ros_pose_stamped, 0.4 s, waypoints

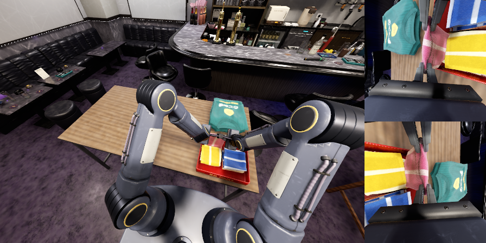R 524 -136 163, 58 25 -77, 80 1 60, 8. L 523 -34 164, 59 -23 -77, -79 -1 -61, 8. Base. Camera 49 19 822, 62 16 -76, 25 -97 0
right_pose: {position: {x: 0.5242, y: -0.1364, z: 0.1632}, orientation: {x: 0.635, y: 0.695, z: 0.308, w: 0.139}}
right_gripper: {position: 0.0080}
left_pose: {position: {x: 0.5234, y: -0.0340, z: 0.1636}, orientation: {x: -0.641, y: 0.689, z: -0.304, w: 0.147}}
left_gripper: {position: 0.0083}
base: {forward: 0.0000, left: 0.0000, turn_left: 0.000}

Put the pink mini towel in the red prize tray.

right_pose: {position: {x: 0.4353, y: -0.1375, z: 0.0989}, orientation: {x: 0.643, y: 0.698, z: 0.289, w: 0.126}}
right_gripper: {position: 0.0044}
left_pose: {position: {x: 0.4346, y: -0.0347, z: 0.1003}, orientation: {x: -0.650, y: 0.691, z: -0.289, w: 0.127}}
left_gripper: {position: 0.0048}
base: {forward: 0.0000, left: -0.0001, turn_left: 0.000}
